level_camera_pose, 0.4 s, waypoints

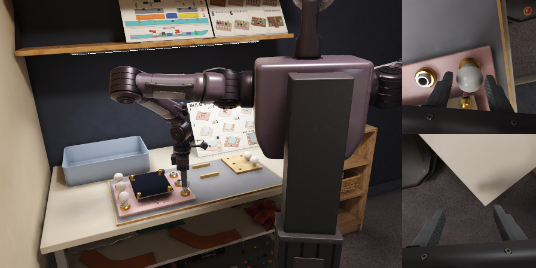R 566 537 1265, 0 100 0, 28 0 96, 69. L -91 593 1109, 0 100 1, 3 1 -100, 46. Base. Camera 1459, -1 34 94, 100 4 0
R641634566500600500528500596069 L477648527500600501503501400046 B500500500

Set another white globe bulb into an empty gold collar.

L486633533501600500532500405046
